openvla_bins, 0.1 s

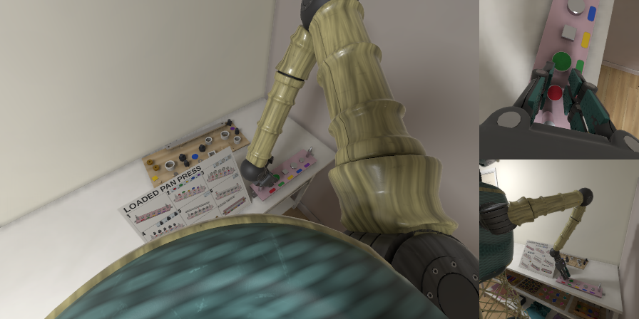R 140 91 908, 41 24 88, 60 65 -46, 25. Base. Head -20 54. Camera 846, 0 -58 -81

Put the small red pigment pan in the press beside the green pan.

128 129 129 128 128 128 44 128 128 128 128 128
